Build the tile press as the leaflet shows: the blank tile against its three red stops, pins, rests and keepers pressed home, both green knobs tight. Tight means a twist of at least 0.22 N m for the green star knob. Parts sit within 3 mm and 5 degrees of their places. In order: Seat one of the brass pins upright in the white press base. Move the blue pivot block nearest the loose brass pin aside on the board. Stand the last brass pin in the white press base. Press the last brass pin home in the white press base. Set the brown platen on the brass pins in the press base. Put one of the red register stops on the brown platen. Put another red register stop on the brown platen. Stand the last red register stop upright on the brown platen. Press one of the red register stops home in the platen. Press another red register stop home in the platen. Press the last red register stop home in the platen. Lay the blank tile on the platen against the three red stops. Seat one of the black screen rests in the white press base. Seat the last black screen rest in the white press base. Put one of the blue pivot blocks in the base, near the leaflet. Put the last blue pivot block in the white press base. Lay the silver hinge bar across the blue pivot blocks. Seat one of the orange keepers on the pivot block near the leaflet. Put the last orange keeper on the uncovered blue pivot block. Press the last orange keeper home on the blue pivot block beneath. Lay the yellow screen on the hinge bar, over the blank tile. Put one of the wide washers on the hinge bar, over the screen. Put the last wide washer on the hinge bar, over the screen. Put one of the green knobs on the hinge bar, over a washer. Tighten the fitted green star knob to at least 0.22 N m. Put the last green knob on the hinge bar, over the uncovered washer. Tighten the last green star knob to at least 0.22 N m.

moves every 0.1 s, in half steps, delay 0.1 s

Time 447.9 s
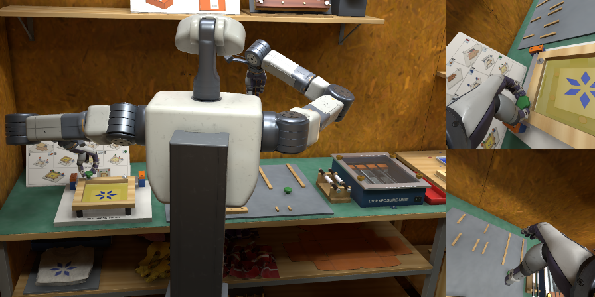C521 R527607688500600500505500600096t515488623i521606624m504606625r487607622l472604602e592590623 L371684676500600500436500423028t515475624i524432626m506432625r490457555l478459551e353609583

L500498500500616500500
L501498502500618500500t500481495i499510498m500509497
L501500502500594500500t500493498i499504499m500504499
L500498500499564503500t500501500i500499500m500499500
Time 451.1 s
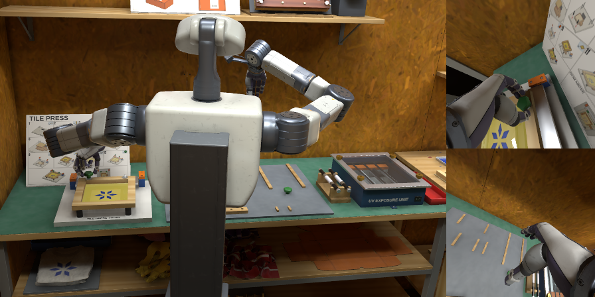C521 R527607688500600500505500600096t515488623i521606624m504606625r487607622l472604602e592591623 L371684676500600500590500544034t515478624i523429625m506429626r490460566l479461559e373625608

Li500505500m500501500
Lt500495499i500502499m500503498
Lt501484497i499504499m500506498r500500498l500500498
L503500501500506500500t502475494i499508497m499510496r500500497
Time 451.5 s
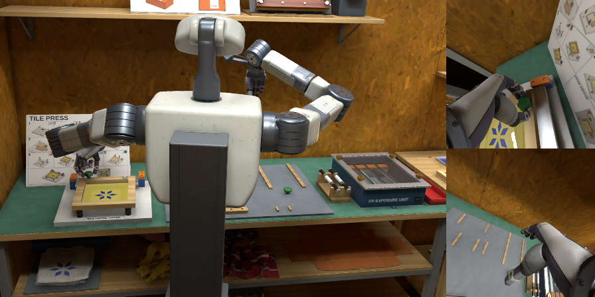C521 R526607688500600500505500600096t515488623i521606624m504606625r487607622l472604602e592591623 L370684676500600500587500549031t515479624i524433626m506432626r490460566l479461559e373626609

L500500500500518500500t502474493i499511497m499512496l501500497
L498500501500544500500i499512497m499513495r500500497
L497500499500580500500i498513497r500500497l501499497
L500500500500606500500i498512497
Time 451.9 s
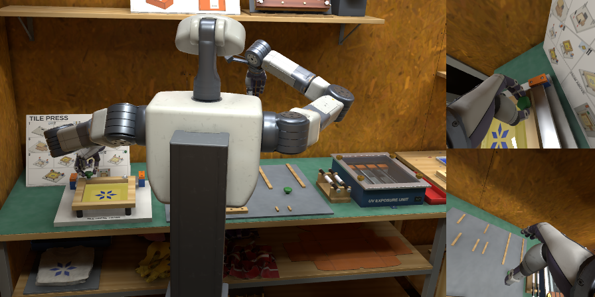C521 R527607688500600500505500600096t515488623i521606624m504606625r487607622l472604602e592591623 L371684676500600500593500538028t515476624i524433625m506433625r490460563l479461557e371625607

L499500498500618500500r500500497l500500498
L499500498500620500500l500500498e437448420
L499500498500620500500r500499497l500500498
L501500497500618500500
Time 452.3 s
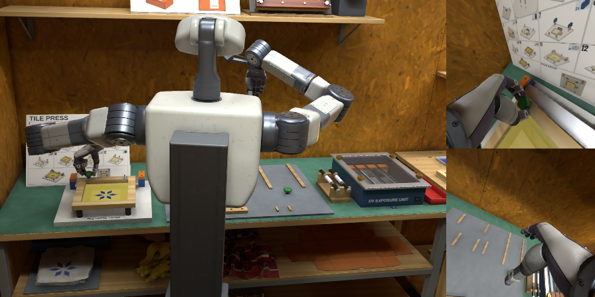C521 R527607688500600500505500600096t515488623i521606624m504606625r487607622l472604602e592591623 L370684676500600500594500466028t516476624i524433625m506433625r491460559l479460554e360619593

L501500497500620500500l500499498
L501500497499612498500r499499498
L501500497501594497500
L500500500501582497500e490470481
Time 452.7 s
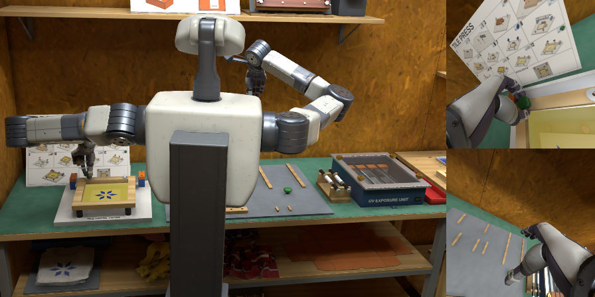C521 R527607688500600500505500600096t515488623i521606624m504606625r487607622l472604602e592591623 L371684676500600499543499410028t516476624i524432625m506433625r490459557l479459551e352609580

L499500498502574499500t500476493r500498499l500499500
L499500498500570500500
L499500498500564500500
L499500498499564498500
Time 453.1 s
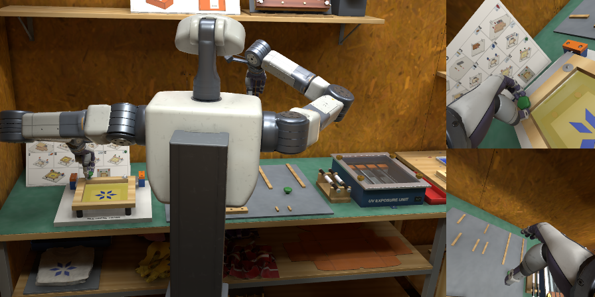C521 R527607688500600500505500600096t515488623i521606624m504606625r487607622l472604602e592591623 L371684676500600500493500400028t516476624i524432625m505433625r490457556l478458551e351605577

L497500499499566498500
L497500499499572498500
L500500500502576499500
L500500500502586499500e524550546
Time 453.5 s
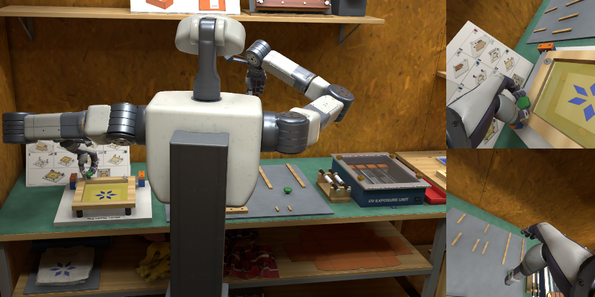C521 R527607688500600500505500600096t515488623i521606624m504606625r487607622l472604602e592591623 L371684676499600499451499413028t516476624i524432625m506433625r490457556l478458551e352607580

L498500501499600498500
L498500501499614498500
L498500501499620498500
L498500501500604500500t500488497i499507498m500506498
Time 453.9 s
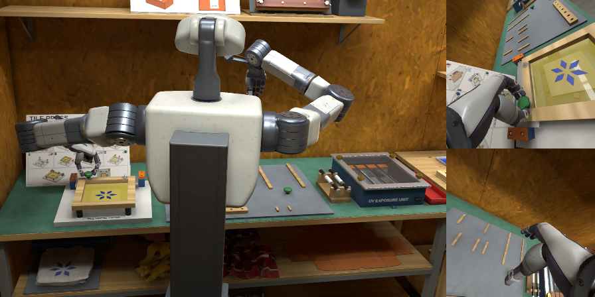C521 R527607688500600500505500600096t515488623i521606624m504606625r487607622l472604602e592590623 L371684676500600500409500459028t516476624i524432626m506433625r490457556l478458551e359617592

L498500501498578501500t499500500i500501500m500501500
L500500500498540501500t500502500i500498500m500498500
L500500500498504501500t500504500i500496500m500496500
L497502499498462501500t499506500i500493500m500492500r500501502l500501501e471496461
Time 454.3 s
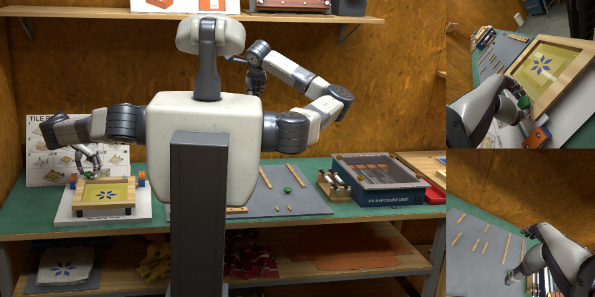C521 R527607688500600500505500600096t515488623i521606624m504606625r487607622l472604602e592590623 L371684676500600501401500512031t516478625i524431626m506432626r490457556l478458551e370619608

L497502499498422501500r500504504l500500503
L499500498500392500500t499502500i500497500m501496500r500501505l501502504
L501496497502382499500r500501503l501502506
L502496499501388497500r500499505e446456402
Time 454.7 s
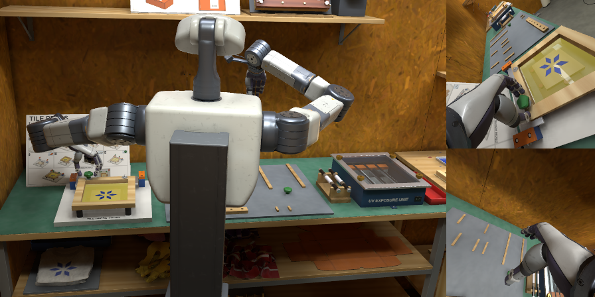C521 R527607688500600500505500600096t515488623i521606624m504606625r487607622l472604602e592590623 L370684676499600499405499470043t515483625i524424626m506424626r490459559l478459554e361618596

L504496500501400497500m500501500l500501504
L503500501502410499500l500500502
L503502501502420499500r500500502
L500500500502430499500
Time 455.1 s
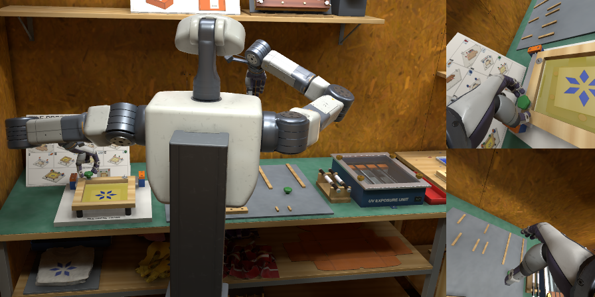C521 R527607688500600500505500600096t515488623i521606624m504606625r487607622l472604602e592591623 L370684676499600499445499416042t515482624i524424626m506425626r490459564l478461559e353610581

L500498500502434499500r500501501
L502498499500434500500r500501501
L503500501500432500500
L501500502500428500500
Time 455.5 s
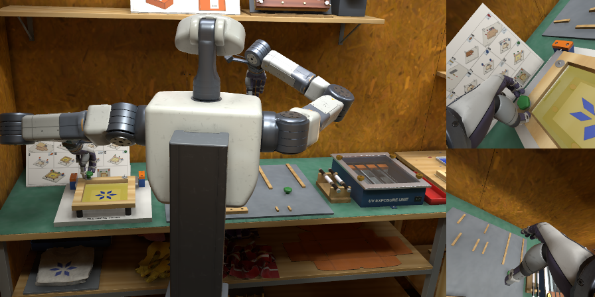C521 R527607688500600500505500600096t515488623i521606624m504606625r487607622l472604602e592591623 L370684676500600500487500401042t515482624i524424626m506425626r490459566l478461559e351606577

L499500503502426499500
L499500503502412499500
L498500501500398500500
L499500503501386502500
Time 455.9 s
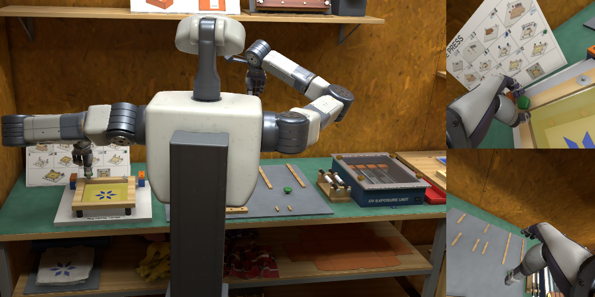C521 R527607688500600500505500600096t515488623i521606624m504606625r487607622l472604602e592590623 L371684676501600500537500407042t515482624i524424626m506425626r490460566l478461559e352609579

L499498503499380503500
L499500503498380501500
L500500500498380501500e560552584
L502502499498380501500
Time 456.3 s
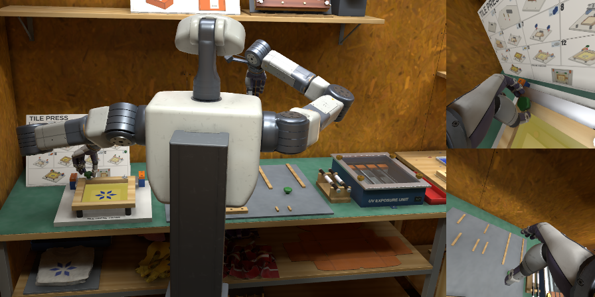C521 R527607688500600500505500600096t515488623i521606624m504606625r487607622l472604602e592590623 L370684676500600501591500459042t515482624i524424626m506425626r490460566l478461559e359620591

L502500499498382501500t500497500i500503500m500503500
L502502499497402499500t500495500i500506500m500506500
L502500499499430498500t500495500i500506500
L502502499499460498500t500495500i500506500m500506500
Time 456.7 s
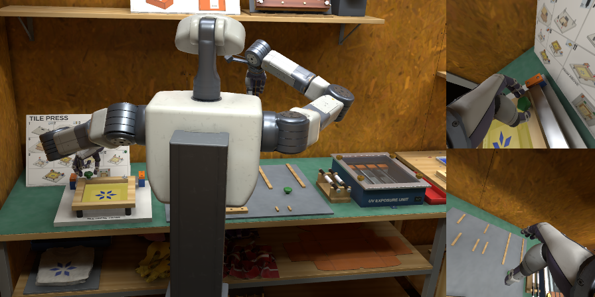C521 R527607688500600500505500600096t515488623i521606624m504606625r487607622l472604602e592590623 L370684676500600501595500533037t515480624i524427626m506428626r490460566l478461559e372628605

Lt500496500i500506500m500506500
L500500500498496501500t500501500i500504500m500501500
Lt501493499i499504499m500504498
Lt502482495i499507497m500508496r500500497l500500498
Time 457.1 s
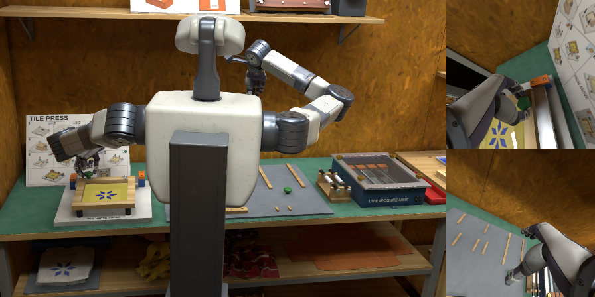C521 R527607688500600500505500600096t515488623i521606624m504606625r487607622l472604602e592590623 L370684676500600500587500549031t514478625i524432626m506432626r490460566l478461559e375629608

Lt502478494i499509497m499510496l501500497
L502500499t502482496i499508498m499508497r500500497
L500500500500508500500t502482496i498509498m500510497r500500497l501499497
L500500500500520500500i498510498r500500497
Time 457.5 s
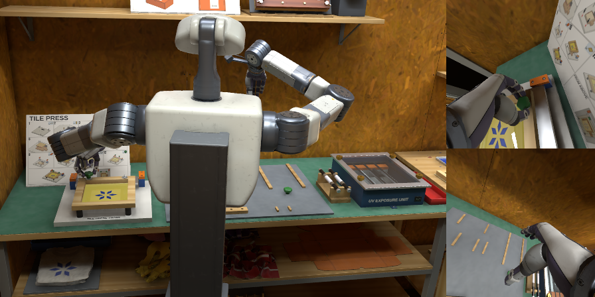C521 R527607688500600500505500600096t515488623i521606624m504606625r487607622l472604602e592590623 L371684676500600500587500549028t515476624i524432625m506432625r490460563l479461557e375629608

L500500500502552499500r500500497l500500498e463482468
L500500500502586499500t501481495r500500497l500500498
L499500498500610500500i499510497l500500498
L499500498500618500500r500499497l500499498
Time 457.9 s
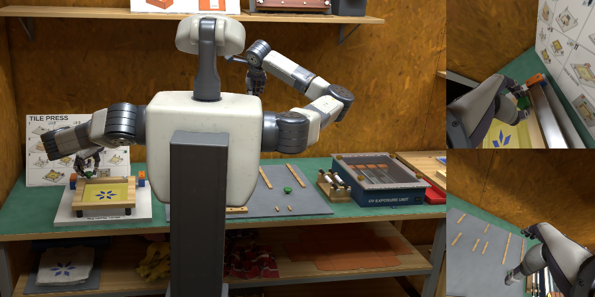C521 R527607688500600500505500600096t515488623i521606624m504606625r487607622l472604602e592591623 L371684676500600500598500520028t515476624i524433626m506432626r490460560l479460554e369626603

L499500498500618500500t501479494i499510497m499510496l500499498
L500500500500618500500t501477493i498511497m499511496
L499500498500618500500t501475492i498512496m499512495r499499499l500499499
L499500498499618498500
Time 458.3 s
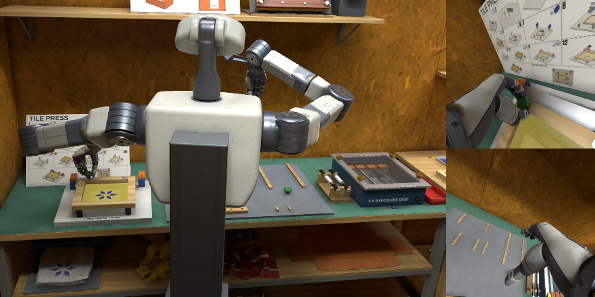C521 R527607688500600500505500600096t515488623i521606624m504606625r487607622l472604602e592591623 L371684676500600500583500444028t516476624i524433625m506432625r491459557l478459551e357618588

L499500498499608498500i498513496r499498499e472442451
L499500498501592497500
L497500499502580499500
L497500499502572499500
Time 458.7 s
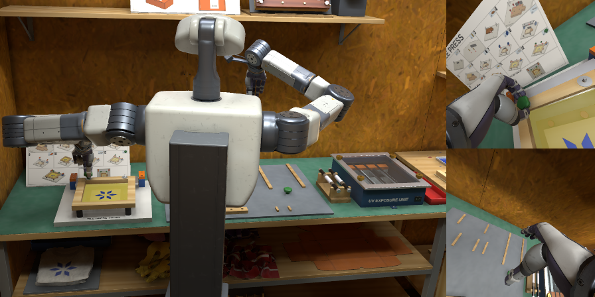C521 R527607688500600500505500600096t515488623i521606624m504606625r487607622l472604602e592590623 L371684676500600499525499403028t516475624i524432625m505432625r490457556l478458551e352608578

L497500499502568499500
L498500501499564498500
L498500501499564498500
L498500501499568498500t500477493
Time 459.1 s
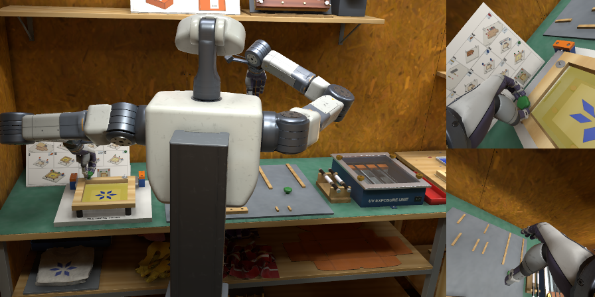C521 R527607688500600500505500600096t515488623i521606624m504606625r487607622l472604602e592590623 L371684676499600500479500402028t516475624i524432625m505432625r490457556l478458551e351606577

L498498501500574500500
L498498501500578500500
L498498501500590500500e530552552
L496498502499604498500
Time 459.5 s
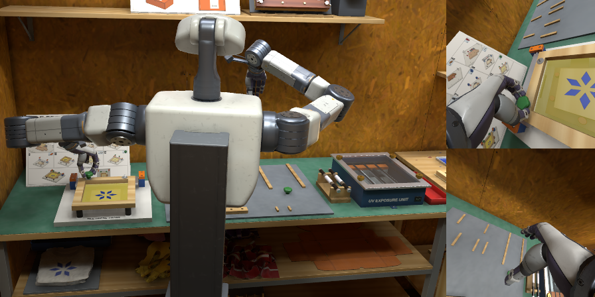C521 R527607688500600500505500600096t515488623i521606624m504606625r487607622l472604602e592590623 L371684676499600500437499422028t516475624i524432625m505432625r490457556l478458551e353611582

L498500501499614498500
L498500501500618500500t499480494i499512497m500511496
L498500501500596500500t499491498i499505499m500505499
L498500501498568501500t500501500i500499500m500499500
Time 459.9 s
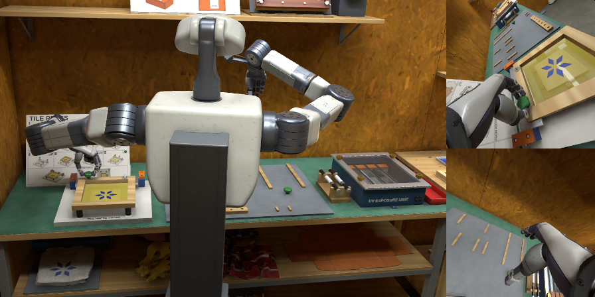C521 R527607688500600500505500600096t515488623i521606624m504606625r487607622l472604602e592590623 L371684676500600501401500484028t516475624i524432625m505432625r490457556l478458551e364620599

L500498500498528501500t500503500i500497500m500497500
L500500500498494501500t500504500i500495500m500495500
L499500498498448501500t499505500i500494500m500493500r500501504l500501503e459496447
L497502499498412501500m501495500
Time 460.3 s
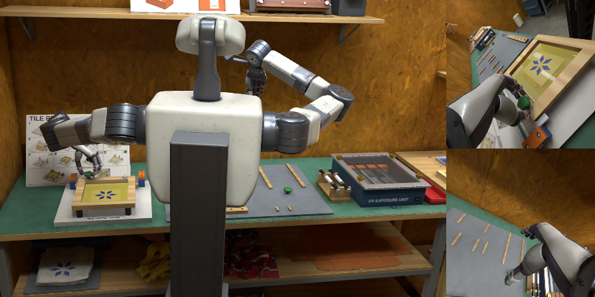C521 R527607688500600500505500600096t515488623i521606624m504606625r487607622l472604602e592590623 L371684676500600501400500510034t516479624i524429625m505429625r490457556l478458551e369620607

L499500498500388500500t499502500m501498500r500502507l501502506
L501498497502382499500
L502496499501390497500r500499503l500500503
L503498501501404497500r500500502l500500502
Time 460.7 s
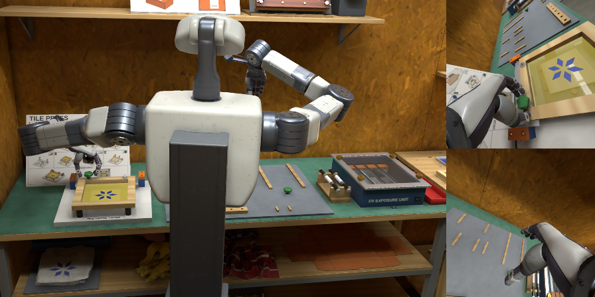C521 R526607688500600500505500600096t515488623i521606624m504606625r487607622l472604602e592590623 L370684676499600499415499447042t515482624i524424626m506424626r490459563l479461557e357617588

L503500501502414499500r500500502l500500502
L501500502503424501500r500501502
L500500500502428499500
L502500499499432498500
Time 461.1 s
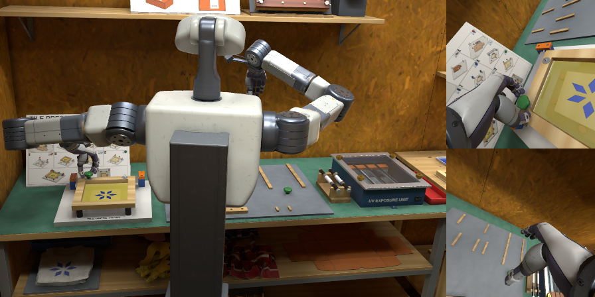C521 R527607688500600500505500600096t515488623i521606624m504606625r487607622l472604602e592590623 L370684676499600500459499409042t515482624i524424626m506425626r490459565l478461559e352610578

L502500499499432498500r500500501
L501498502500430500500
L498500501501426502500
L499498503501422502500
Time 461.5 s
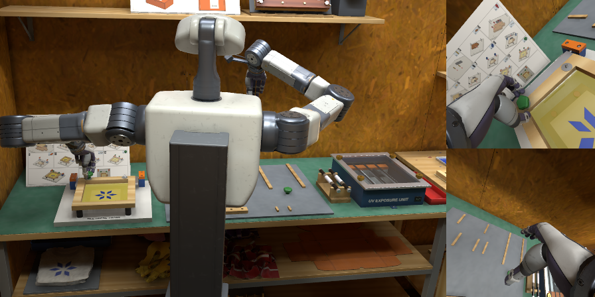C521 R527607688500600500505500600096t515488623i521606624m504606625r487607622l472604602e592590623 L371684676500600499503499400042t515482624i524424626m506425626r490460566l478460559e351608576

L499500503501406502500
L499500503502392499500
L499500503502382499500e535554563
L499500503500380500500
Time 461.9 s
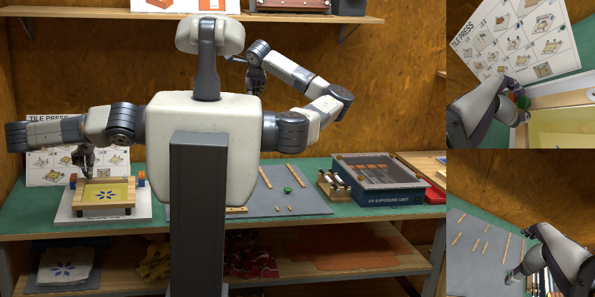C521 R527607688500600500505500600096t515488623i521606624m504606625r487607622l472604602e592590623 L371684676500600500559500419042t515482624i524424626m506425626r490459566l478460559e354615581

L501498502498380501500
L502500499498380501500
L502500499498380501500
L502502499497386499500t500495500i500505500m500506500
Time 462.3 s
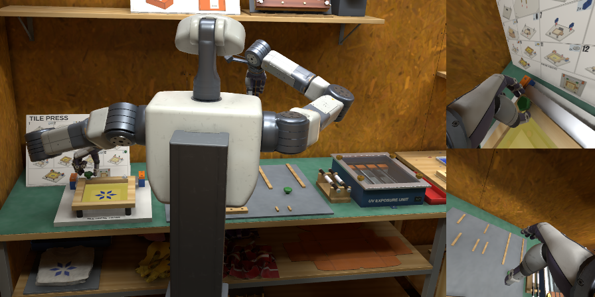C521 R527607688500600500505500600096t515488623i521606624m504606625r487607622l472604602e592590623 L370684676500600501599500485042t515482624i524424626m506425626r490459566l478460559e364625595

L502502499497410499500e558520562
L502502499497442499500t500495500i500506500m500506500
L502500499498472501500t500496500i500506500m500506500
Lt500501500i500506500m500501500
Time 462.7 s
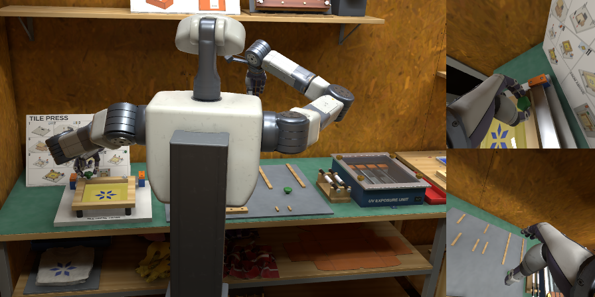C521 R527607688500600500505500600096t515488623i521606624m504606625r487607622l472604602e592590623 L370684676500600501589500545033t515478624i524429626m506430626r490459566l478460559e375631607

Lt501500500i499501500m500502499
Lt501490498i499504499m500506498r500500499l501500499
Lt502480495i498508497m499509496r500500497l501500497
Lm499509497
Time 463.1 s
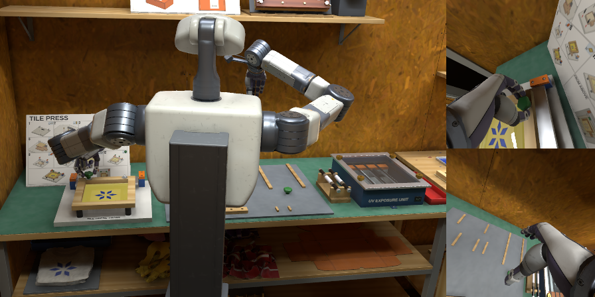C521 R526607688500600500505500600096t515488623i521606624m504606625r487607622l472604602e592590623 L370684676500600500587500549030t515477624i524432626m507432626r490459566l479460559e376631608

Lt501482496i499509498r500500497
Lt501483496m500509497r500500497l501500498
Ll501499498
Lr500500497l500499498
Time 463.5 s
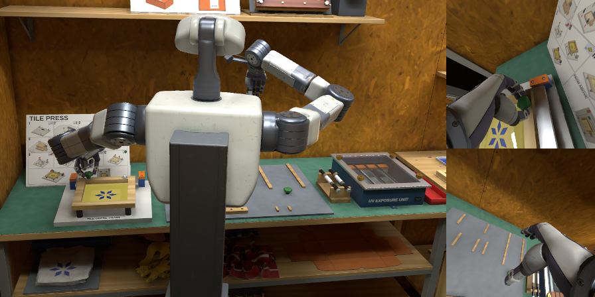C521 R527607688500600500505500600096t515488623i521606624m504606625r487607622l472604602e592590623 L371684676500600500587500548029t515476624i524432626m506432625r490460562l479460556e376631608

hold
Lr500499497l500500498
hold
L500500500500506500500t501482495i498510497r500499497l500499498
L500500500500518500500t501481495m500510497l500499498
L500500500500548500500r500499498
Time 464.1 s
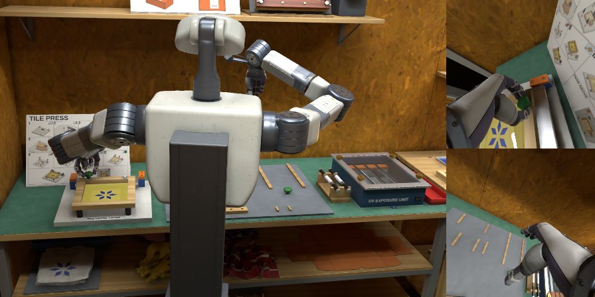C521 R527607688500600500505500600096t515488623i521606624m504606625r487607622l472604602e592590623 L371684676500600500588500548029t515476624i524432626m506432625r490459558l479459553e376631608

L500500500500582500500t501480495
L500500500500606500500i499511497r500498499
L500500500500616500500e428452420
L500500500499620498500t501479494m500511496
